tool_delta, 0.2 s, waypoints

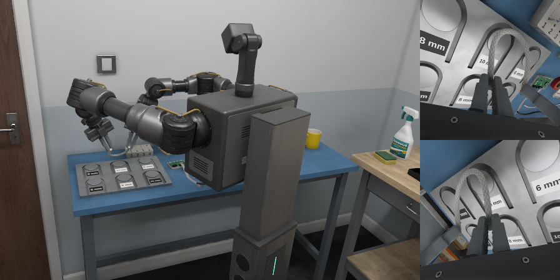R -319 686 1484, -36 92 -16, 92 38 8, 8. L -402 686 1448, 37 92 14, 72 -38 59, 8. Base. Camera 810, 3 39 92, 100 -6 0

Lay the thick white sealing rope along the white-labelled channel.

R505504512500500501492 L505498513500500499492 B500500500
